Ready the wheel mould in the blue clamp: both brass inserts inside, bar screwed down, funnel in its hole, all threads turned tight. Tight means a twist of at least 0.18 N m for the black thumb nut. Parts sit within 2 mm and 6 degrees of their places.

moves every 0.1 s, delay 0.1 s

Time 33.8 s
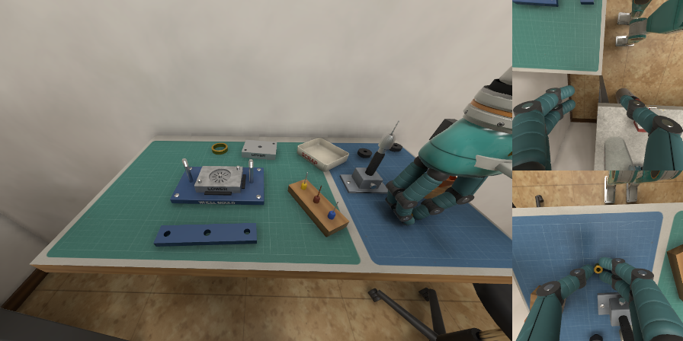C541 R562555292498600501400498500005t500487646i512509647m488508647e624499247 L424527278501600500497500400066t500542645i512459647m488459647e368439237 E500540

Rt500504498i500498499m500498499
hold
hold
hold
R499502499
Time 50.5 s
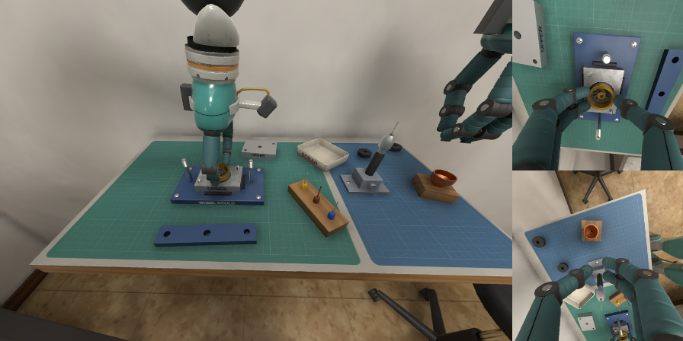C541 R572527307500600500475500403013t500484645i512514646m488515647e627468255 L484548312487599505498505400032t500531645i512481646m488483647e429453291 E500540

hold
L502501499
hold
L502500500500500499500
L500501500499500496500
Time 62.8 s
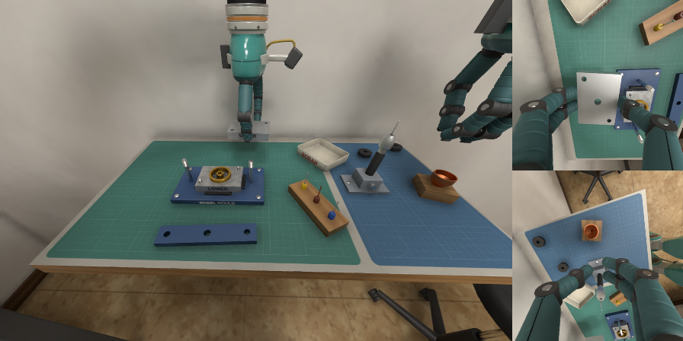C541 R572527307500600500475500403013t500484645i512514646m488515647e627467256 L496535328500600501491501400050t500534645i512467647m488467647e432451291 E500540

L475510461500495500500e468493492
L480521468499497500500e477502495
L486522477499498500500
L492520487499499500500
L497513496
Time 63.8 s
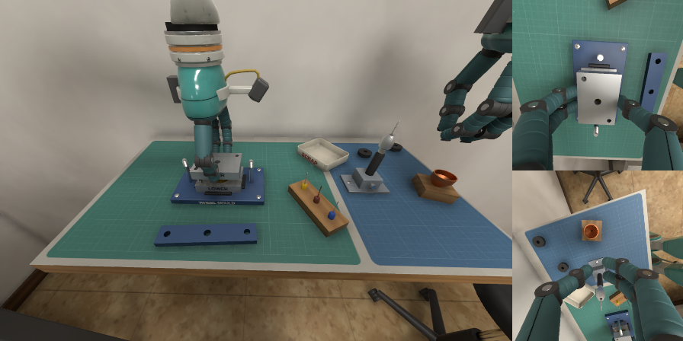C541 R572527307500600500475500403013t500484645i512514646m488515647e627467255 L485545311500600500497500400050t500534645i512467647m488467647e421453289 E500540

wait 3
L501500500
L501501501
L500502501
L500502500
L500503499
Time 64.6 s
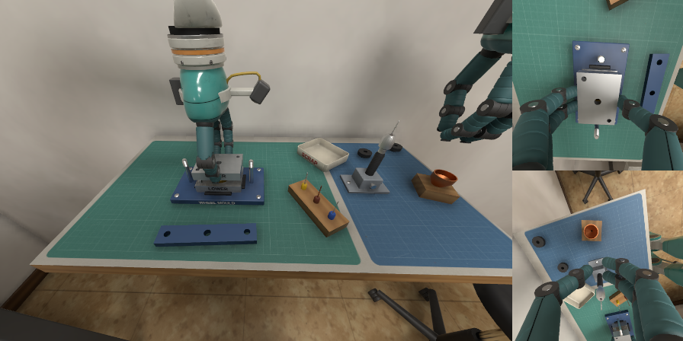C541 R572527307500600500475500403013t500484645i512514646m488515647e627467255 L485545311500600500497500400050t500534645i512467647m488467647e421453289 E500540

L500504500
L500505500
L500505500
L500505500
L500504500
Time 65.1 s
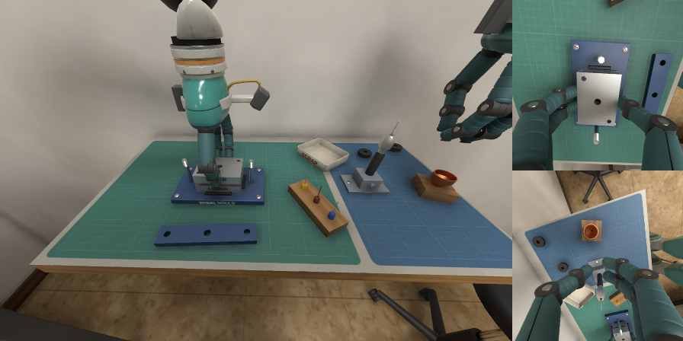C541 R572527307500600500475500403013t500484645i512514646m488515647e627467255 L485547311500600500497500400050t500533645i512467647m488467646e422455290 E500540

hold
hold
hold
L500501500
L500499500
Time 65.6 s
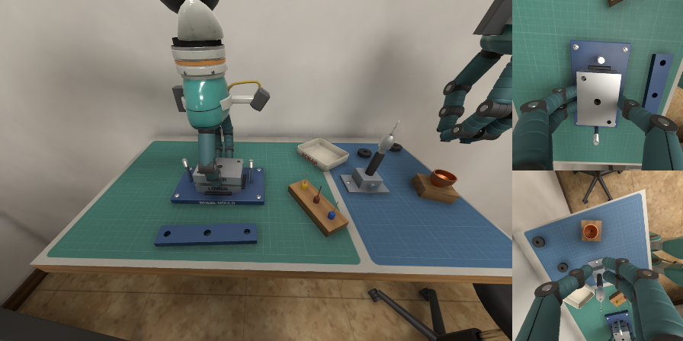C541 R572527307500600500475500403013t500484645i512514646m488515647e627467256 L485547311500600500497500400050t500533645i512467647m488467646e422455290 E500540

L500498500
L500497500
hold
hold
hold
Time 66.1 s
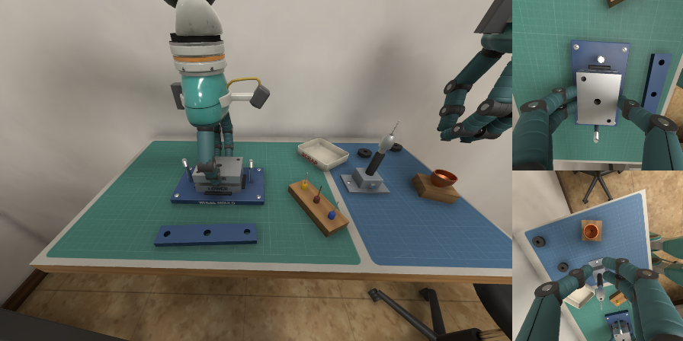C541 R572527307500600500475500403013t500484645i512514646m488515647e627467255 L485547311500600500497500400050t500533645i512467647m488467647e422454290 E500540

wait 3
L500501500
hold
L500501500
L500503500
L500504500
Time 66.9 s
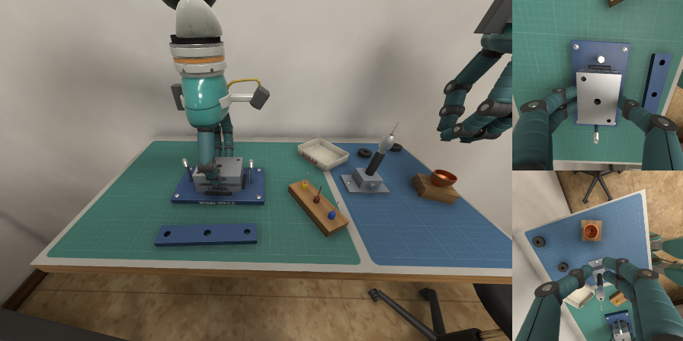C541 R572527307500600500475500403013t500484645i512514646m488515647e627467255 L485547311500600500497500400050t500533645i512467647m488467647e422454290 E500540

hold
L500503500
hold
hold
L500501500
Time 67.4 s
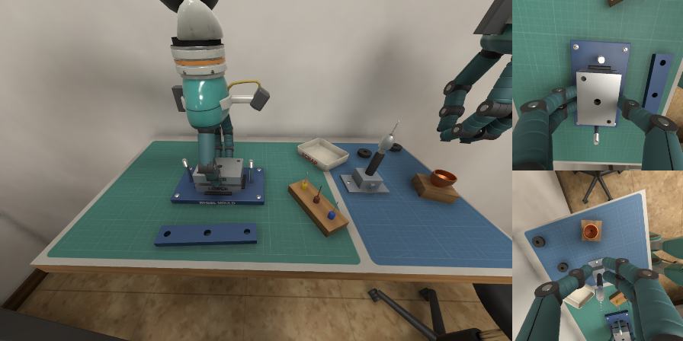C541 R572527307500600500475500403013t500484645i512514646m488515647e627467255 L485547311500600500497500400050t500533645i512467647m488467647e422455290 E500540

L500499500
L500498500
L500498500
hold
hold
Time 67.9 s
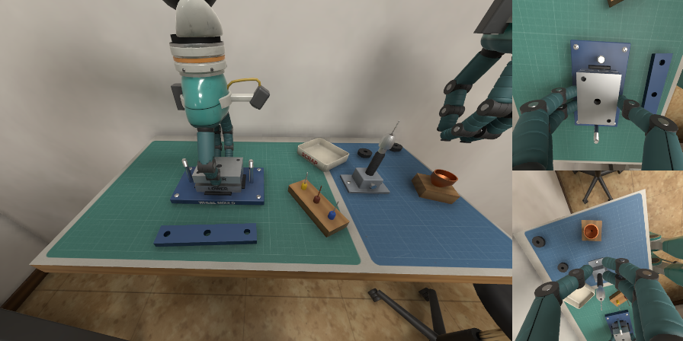C541 R572527307500600500475500403013t500484645i512514646m488515647e627467255 L485547311500600500497500400050t500533645i512467647m488467647e422454290 E500540

L500501500
L500503500
L500505500
L500506500
L500506500
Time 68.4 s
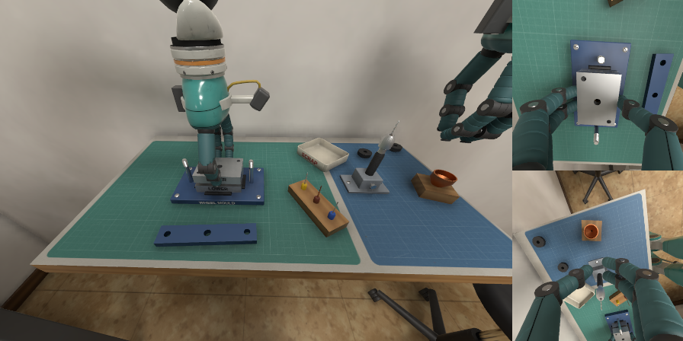C540 R572527307500600500475500403013t500484645i512514646m488515647e627467256 L485548311500600500497500400050t500533645i512467647m488467647e422455290 E500540

L500506500
Li500527492m500527492
hold
hold
L500502500
L500499500
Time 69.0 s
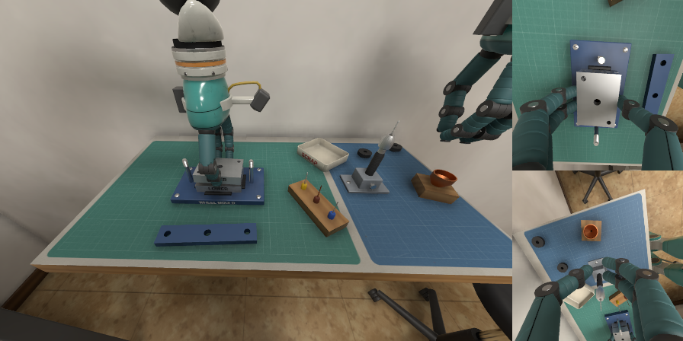C540 R572527307500600500475500403013t500484645i512514646m488515647e627467256 L485548311500600500497500400049t500533645i512467647m488467646e422455290 E500540

L500498500
L500498500
hold
hold
hold
hold
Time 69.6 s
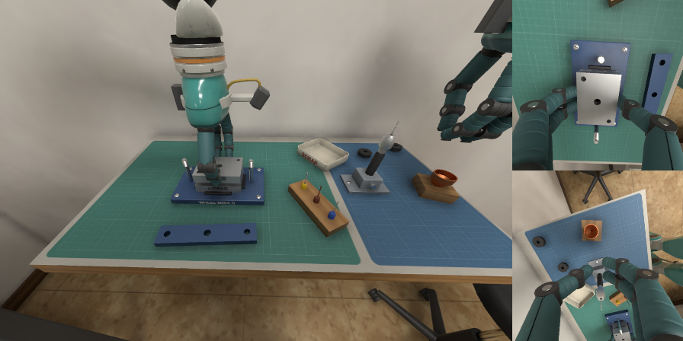C541 R572527307500600500475500403013t500484645i512514646m488515647e627467255 L485547311500600500497500400050t500533645i512467647m488467647e422454290 E500540

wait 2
L500501500
hold
L500502500t500468490
L500502500
L500503500
hold
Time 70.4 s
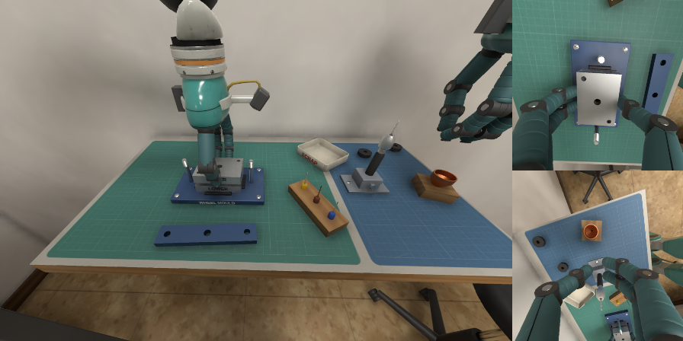C541 R572527307500600500475500403013t500484645i512514646m488515647e627467255 L485548311500600500497500400050t500534645i512467647m488467647e422455290 E500540

L500503500
hold
hold
L500502499
L500499499
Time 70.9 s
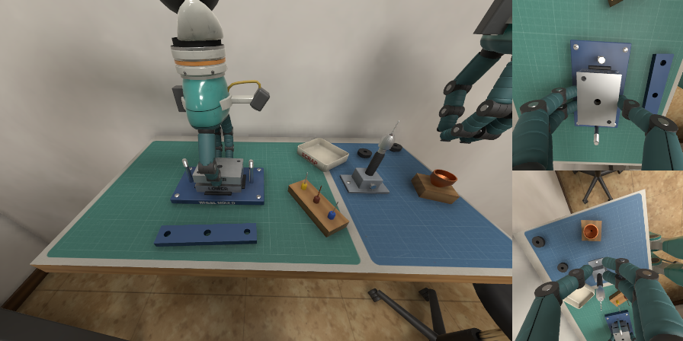C541 R572527307500600500475500403013t500484645i512514646m488515647e627467255 L485548311500600500497500400050t500533645i512467647m488467646e422455290 E500540

L500498500
hold
hold
hold
L500501500
L500503500
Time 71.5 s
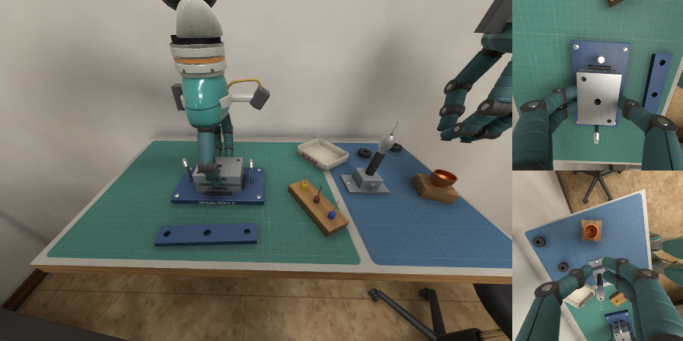C541 R572527307500600500475500403013t500484645i512514646m488515647e627467255 L485547311500600500497500400050t500534645i512467647m488467647e422455290 E500540

L500505499
L500506499
L500507499
hold
hold
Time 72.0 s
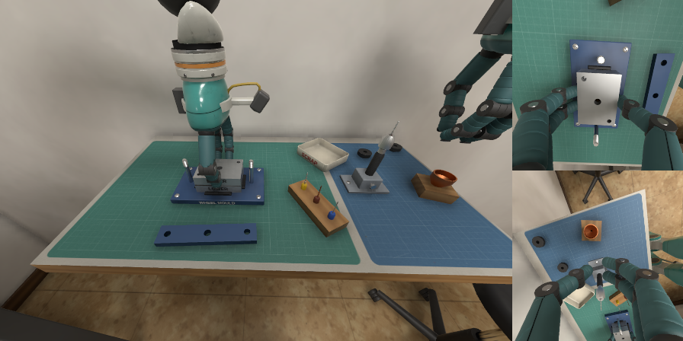C541 R572527307500600500475500403013t500484645i512514646m488515647e627467255 L485549311500600500497500400050t500534645i512468646m488468646e422456290 E500540

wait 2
Lt500483496i500513497m500513497
L500501500t500500501i500501500m500501500
L500500500t500501500i500499500m500499500
L500499500t500502500i500498500m500498500
L500496500t500503499i500496500m500496500
L501493500t500506500i500493500m500493500
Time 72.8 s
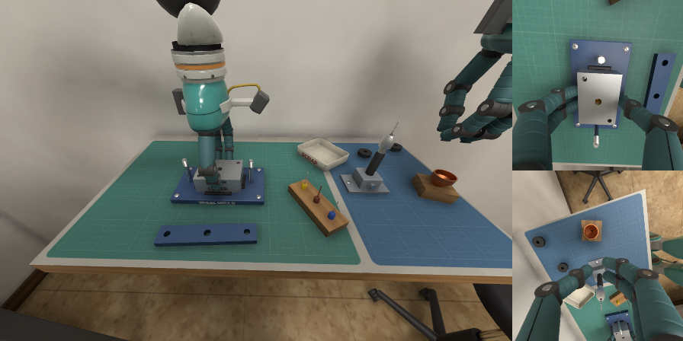C541 R572527307500600500475500403013t500484645i512514646m488515647e627467255 L485548311500600500497500400056t500538645i512465646m488465646e422455290 E500540

L500491500
L500490498t500503500
L499488490500499500500e497487498
L499486479
L499487464501498500500
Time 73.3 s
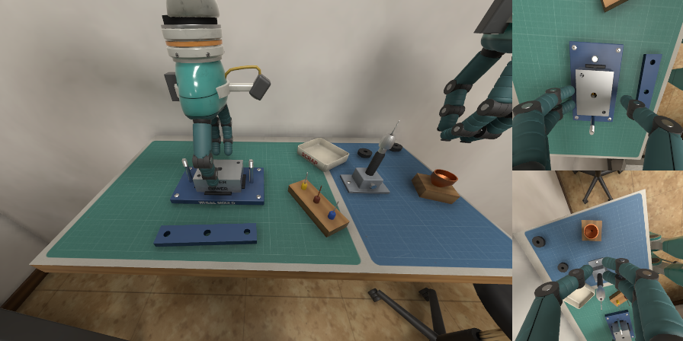C541 R572527307500600500475500403013t500484645i512514646m488515647e627467255 L485542306501600501498501400066t500542645i512459646m488459646e420450289 E500540

L498492452501497500500
L498501453501497501500
L499508461
L500512475500499500500
L500513488
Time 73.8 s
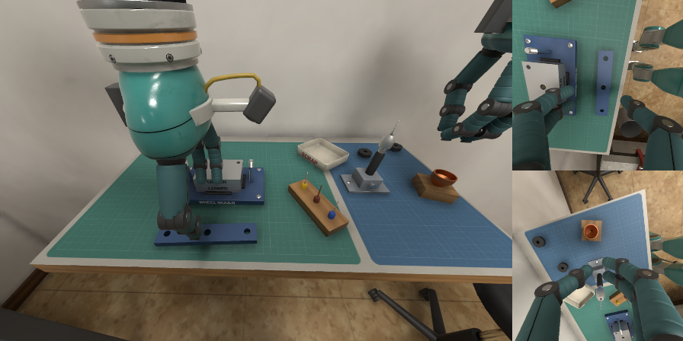C541 R572527307500600500475500403013t500484645i512514646m488515647e627467255 L484542285500600503502503400066t500542645i512459646m488459646e419448288 E500540

L500508496
L500503499
hold
L500500500
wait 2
L499508501t500491500i500508500m500508500e503502501
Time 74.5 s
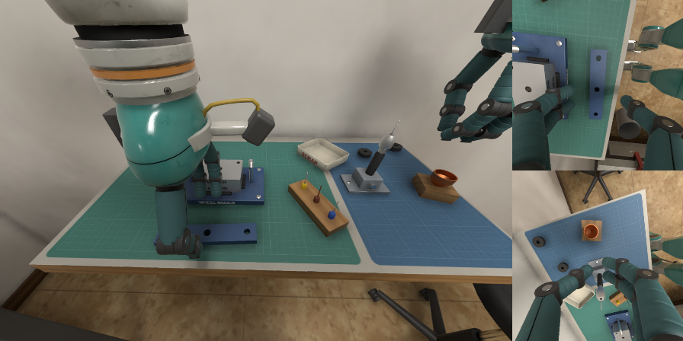C541 R572527307500600500475500403013t500484645i512514646m488515647e627467255 L484545284500600502502502400066t500542645i512459646m488459646e419450288 E500540

L498517501t500497500i500502500m500502500
L498522501t500486498i500510499m500510499
L499521501t500495500i500505500m500505500
L500516501t500495500i500505500
L500512500t500499501i500504501m500504501
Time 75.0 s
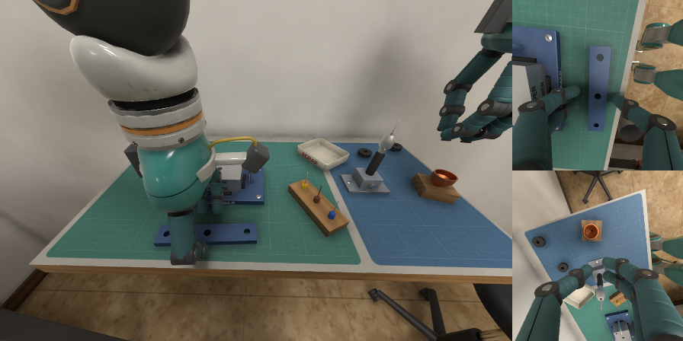C541 R572527307500600500475500403013t500484645i512514646m488515647e627467255 L484555284500600502502502400047t500532645i512467646m488467646e421456290 E500540

Lt500490498i500507499m500508499
Lt500499500i500503500m500503500
Lt500492499i500506499m500506499
Lt500503502i500499501m500499501
Lt500499501i500503500m500503500
Lt500497501i500504501m500504501
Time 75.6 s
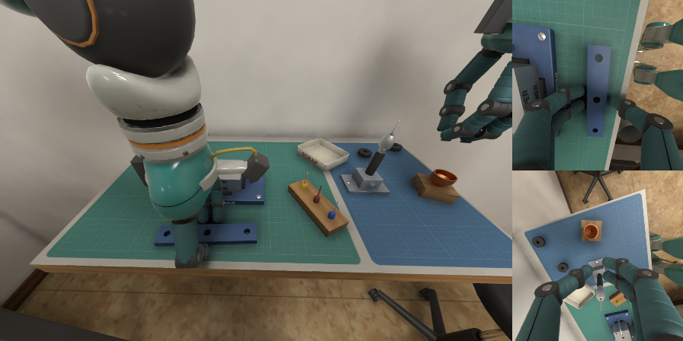C541 R572527307500600500475500403013t500484645i512514646m488515647e627467256 L484556284500600502502502400038t500527645i512473647m488473646e421457290 E500540

Li500505500
Lt500496500i500505500m500505500
Lt500495500i500505500m500505500
Li500505500m500506500
Li500505500m500505500
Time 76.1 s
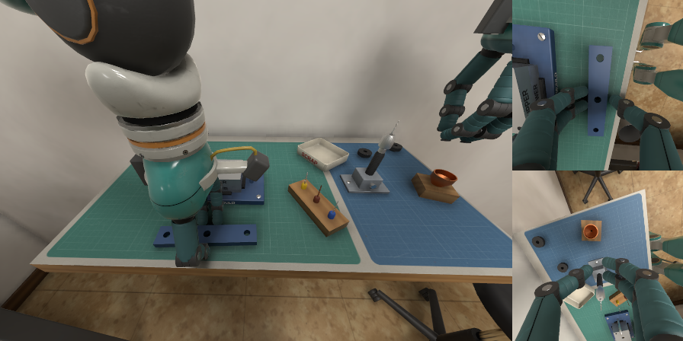C540 R572527307500600500475500403013t500484645i512514646m488515647e627467256 L484555284500600502502502400029t500526646i512480647m488480647e421457290 E500540

Lt500495500i500505500m500506500
L499503502t500495500i500505500m500506500
Lt500497499i500502499m500502499
Lt500492498i500505498m500505498
Lt500486495i500508496m500508496
Lt500485495m500509496
Li500508497
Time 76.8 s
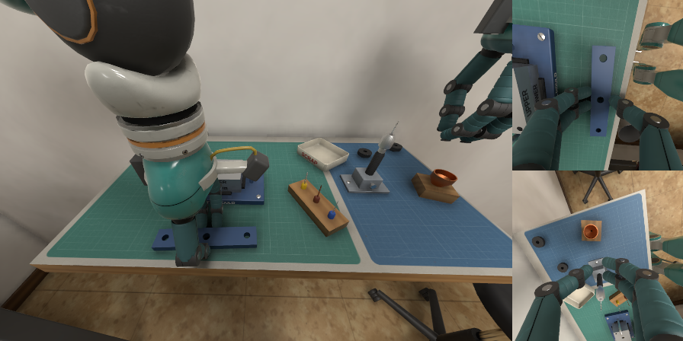C540 R572527307500600500475500403013t500484645i512514646m488515647e627467256 L484555284500600501502501400024t500525645i512484646m488484646e421457290 E500540

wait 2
L500501502
L500499502
L500496502
L500491502
L500485505
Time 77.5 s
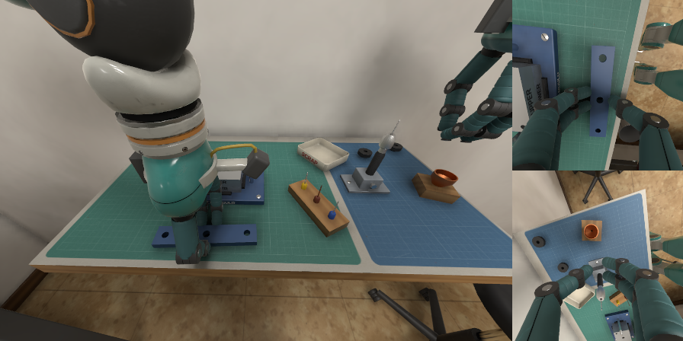C541 R572527307500600500475500403013t500484645i512514646m488515647e627467255 L484554285500600502502502400023t500524645i512484646m488484646e420456289 E500540

L500480510
L501474520500501500500
L502469530500502500500
L502472538500503500500
L502478541500503500500
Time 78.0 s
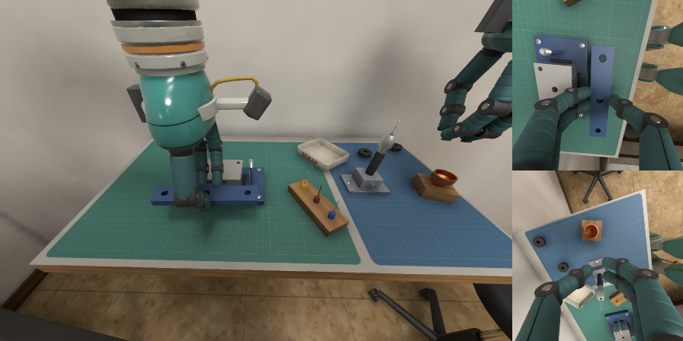C541 R572527307500600500475500403013t500484645i512514646m488515647e627467255 L484540297500600503500503400023t500524645i512483646m488484646e418447288 E500540

L502484536e505493500
L502490528500501500500
L501500516
L500508505
L500507501
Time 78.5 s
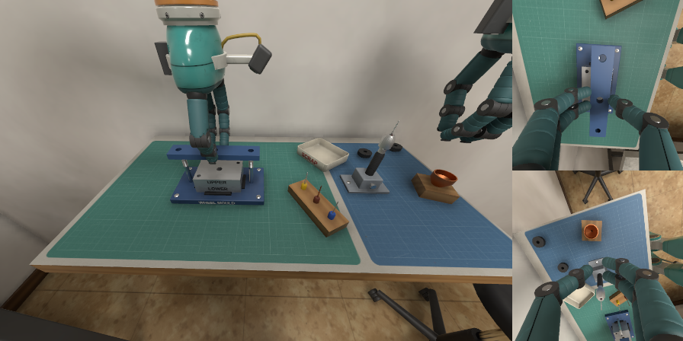C541 R572527307500600500475500403013t500484645i512514646m488515647e627467255 L485537310500600502498502400023t500524645i512483646m488484646e420447288 E500540

hold
hold
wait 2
L500500501
L500500502
L500501503
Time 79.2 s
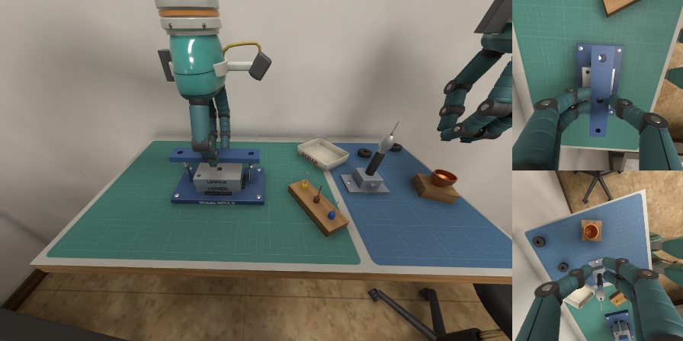C541 R572527307500600500475500403013t500484645i512514646m488515647e627467255 L485538310500600503498503400023t500524645i512483646m488484646e420447288 E500540

L500501503500501500500
L500501502
L500501501
L500502500
L500504500
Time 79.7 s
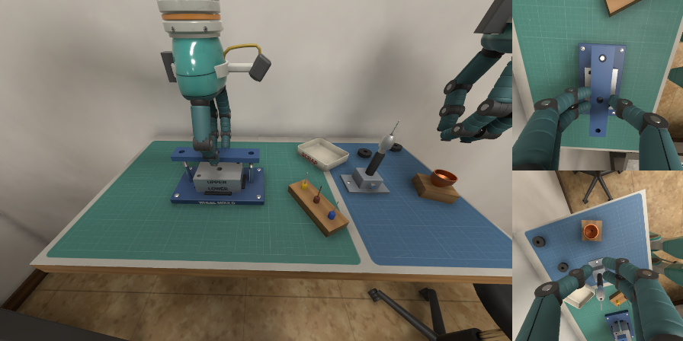C541 R572527307500600500475500403013t500484645i512514646m488515647e627467255 L485538311500600503497503400023t500524645i512483646m488484646e421448289 E500540

L500505500
L500505500
L500504500
L500504500
L500505500
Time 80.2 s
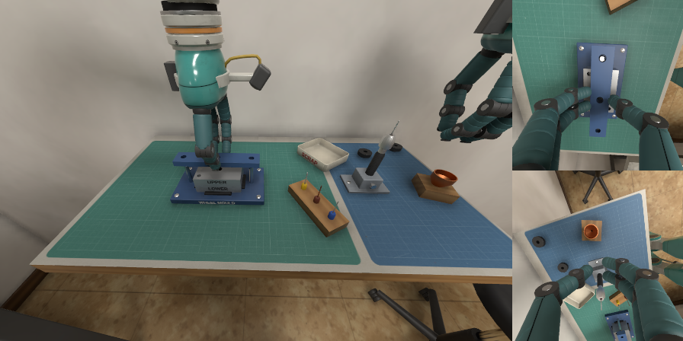C541 R572527307500600500475500403013t500484645i512514646m488515647e627467255 L485541311500600503497503400023t500524645i512483646m488484646e421450289 E500540

L500505500
L500505500
L500505500
L500505500
L500504500
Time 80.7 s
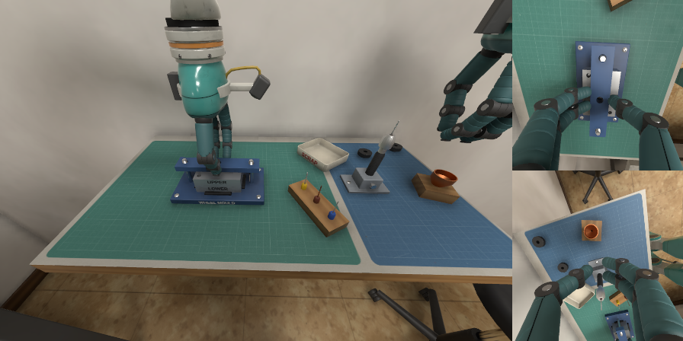C541 R572527307500600500475500403013t500484645i512514646m488515647e627467255 L485544311500600502497502400023t500524645i512483646m488484646e421452289 E500540

L500503500
hold
hold
R498500510t500496500i500504500m500504500 Lt500490497i500507498m500507498
R496499521t500488500i500513500m500512500 L500500500t500497499i500502499m500503499
R494499534t500488500i500512500 L500499500t500501500i500499500m500499500
